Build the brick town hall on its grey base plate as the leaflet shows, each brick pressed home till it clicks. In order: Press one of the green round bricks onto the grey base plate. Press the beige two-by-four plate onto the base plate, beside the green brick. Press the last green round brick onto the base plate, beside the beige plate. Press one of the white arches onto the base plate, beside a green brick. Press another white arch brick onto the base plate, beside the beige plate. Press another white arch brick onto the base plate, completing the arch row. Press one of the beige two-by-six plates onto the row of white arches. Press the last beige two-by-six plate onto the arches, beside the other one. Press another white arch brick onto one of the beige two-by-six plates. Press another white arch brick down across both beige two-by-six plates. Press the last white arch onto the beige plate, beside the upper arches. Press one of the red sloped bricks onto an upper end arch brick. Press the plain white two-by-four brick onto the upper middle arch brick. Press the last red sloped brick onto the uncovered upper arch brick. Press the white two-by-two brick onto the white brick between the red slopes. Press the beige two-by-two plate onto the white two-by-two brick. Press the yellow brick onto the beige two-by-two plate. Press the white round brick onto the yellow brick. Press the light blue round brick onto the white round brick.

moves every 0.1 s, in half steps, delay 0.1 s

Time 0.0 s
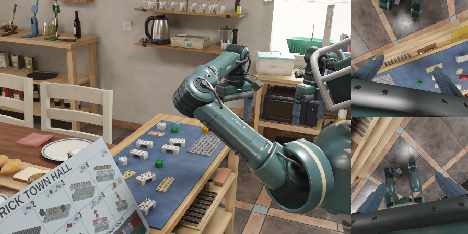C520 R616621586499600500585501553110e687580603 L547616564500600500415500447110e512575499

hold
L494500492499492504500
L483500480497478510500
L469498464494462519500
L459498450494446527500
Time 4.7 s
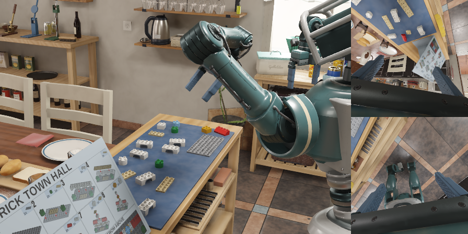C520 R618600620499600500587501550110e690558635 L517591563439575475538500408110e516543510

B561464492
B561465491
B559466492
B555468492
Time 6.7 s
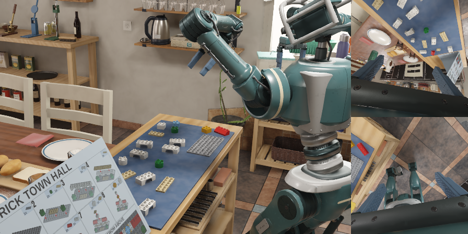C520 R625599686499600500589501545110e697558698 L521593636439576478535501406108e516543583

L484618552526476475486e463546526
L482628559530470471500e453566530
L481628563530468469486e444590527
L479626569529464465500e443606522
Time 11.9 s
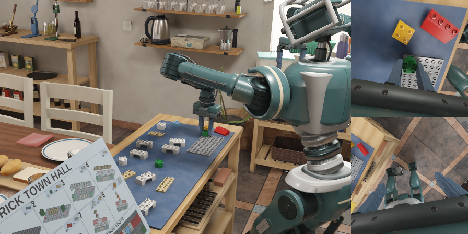C520 R625600687499600500589501545110e697558698 L536668670500600500587500450030e501583611

L497500495
L500500494
L505500497
L506500500
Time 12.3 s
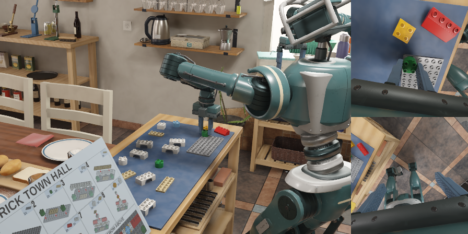C520 R625600687499600500589501545110e697558698 L536668669500600500587500450030e500583610

L505502504
L499502504
L497508503
L496514501
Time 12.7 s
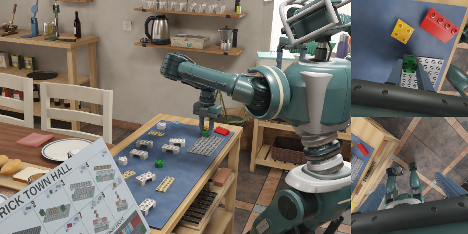C520 R625599687499600500589501545110e697558698 L537668669500600500587500450030e501583611

L496520499
L496524499
L496520499
hold
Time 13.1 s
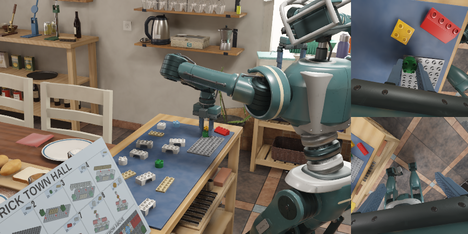C520 R625599686499600500589501545110e697558698 L537669669500600501587500450030e501584611

hold
L498510499
L498500499498500499510
L498498499498500499508
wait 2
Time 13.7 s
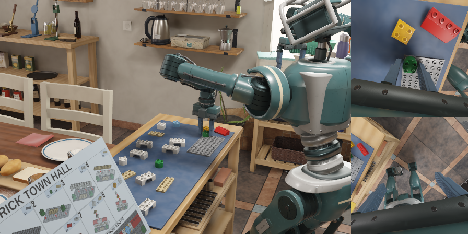C520 R624600687499600500589501545110e697558698 L536669669500600500587500450038e500584610

L500496500
L500478500
L496460501500504500504
L472460504502522501500
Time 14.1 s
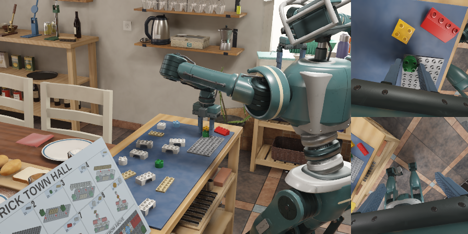C520 R624599687499600500589501545110e697558698 L536667669500600500587500450038e500583610

L443472508500544500508
L417484511500562500500e490500470
L405490511500572500500
L399494509502576501500
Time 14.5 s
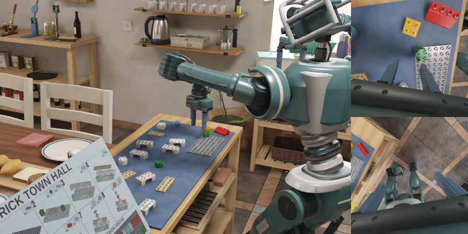C520 R625599687499600500589501545110e697558698 L526661670500600500570500428047e499582604

L399498509500578500500
L398500511499580502500
L400502512499580502500
L403504510502576501500
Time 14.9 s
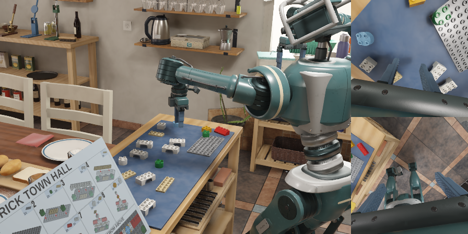C520 R625600687499600500589501545110e697558698 L505660672501600500522500402047e497585600

L410508508502572501500e500510506
L427512507501558502500
L450514506499540502500
L474510503499520502500
